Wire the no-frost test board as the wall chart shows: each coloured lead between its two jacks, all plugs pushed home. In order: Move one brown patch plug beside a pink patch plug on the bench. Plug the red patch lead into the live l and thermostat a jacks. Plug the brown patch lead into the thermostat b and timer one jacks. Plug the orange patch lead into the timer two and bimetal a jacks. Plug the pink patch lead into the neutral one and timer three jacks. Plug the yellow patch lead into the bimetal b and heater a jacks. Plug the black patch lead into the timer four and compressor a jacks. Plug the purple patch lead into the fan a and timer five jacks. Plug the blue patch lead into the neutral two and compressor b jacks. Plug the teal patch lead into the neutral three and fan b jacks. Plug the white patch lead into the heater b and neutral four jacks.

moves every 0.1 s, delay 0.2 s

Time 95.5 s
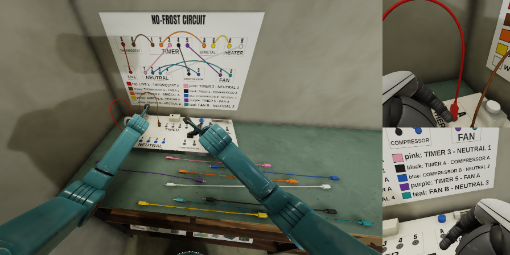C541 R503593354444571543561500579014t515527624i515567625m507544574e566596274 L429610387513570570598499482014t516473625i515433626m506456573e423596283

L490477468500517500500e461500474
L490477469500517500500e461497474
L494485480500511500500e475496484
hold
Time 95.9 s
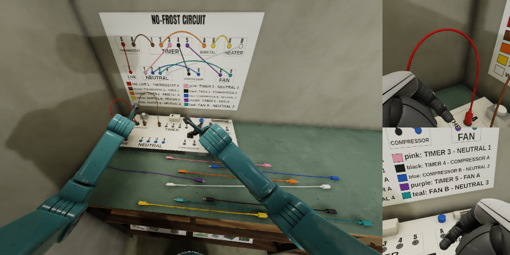C541 R503593354444571543561500579014t515527624i515567625m507544574e566596274 L426600375523570567595500468013t516473625i515433626m506456574e411598274

hold
L500500500
hold
hold
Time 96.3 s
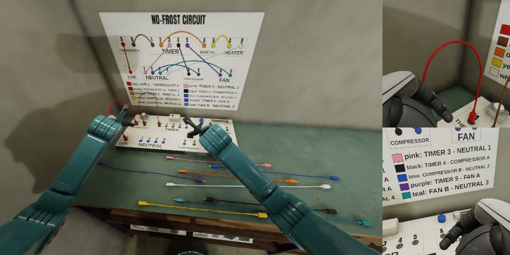C541 R503594354444571543561500579014t515527624i515567625m507544574e566596274 L425597369529570565591500459013t516473625i515433626m506456574e405597270

hold
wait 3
B497498500
B487494500
R500499499 B474487501
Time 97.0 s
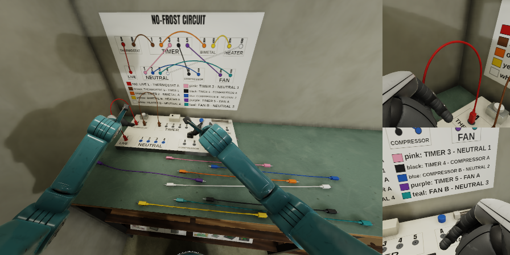C541 R503593354444571543561500579014t515527624i515567625m507544574e566596274 L425596369529570565591500459013t516473625i515433626m506456574e405597270

B462481501
B453477501
B449475501
L500500500 B449474501
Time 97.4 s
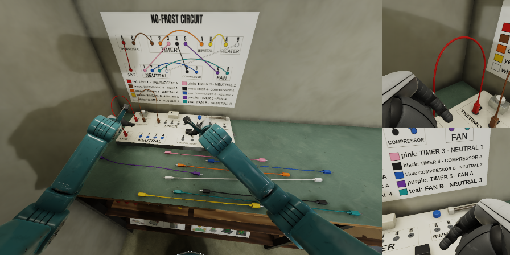C541 R503593354444571543561500579014t515527624i515567625m507544574e566596274 L425597369530570565591499459013t516473625i515433626m506456574e405597269

B452476501
B459480501
B470485501
B484492500
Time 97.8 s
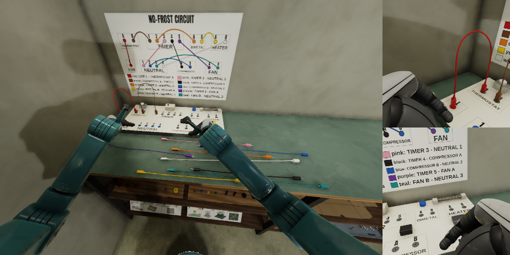C541 R503593354444571543561500579014t515527624i515567625m507544574e565596275 L425596369529570565591500459013t516473625i515433626m506456574e405597270

hold
hold
hold
hold
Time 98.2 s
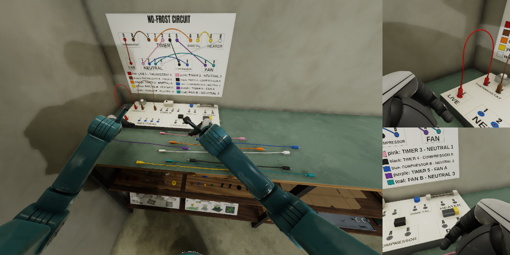C541 R503593354444571543561500579014t515527624i515567625m507544574e565596275 L425596369529570565591500459013t516473625i515433626m506456574e405597270

hold
hold
hold
R516500500498498494500 L510500499497504506500
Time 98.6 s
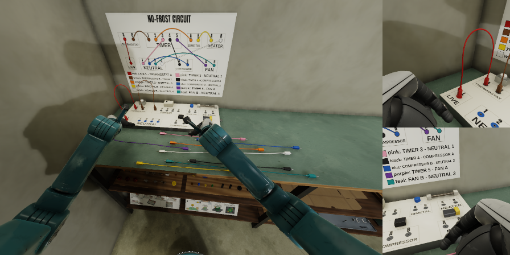C541 R503593354444571543561500579014t515527624i515567625m507544574e566596275 L425596369529570565591500459013t516473625i515433626m506456574e405597270

R532499501495497488500 L520499499494508512500
R541499502494496486500 L526499500492509514500
R540500502494495486500 L526500500491509514500
R539500501494495485500e527486506 L525500499491510514500
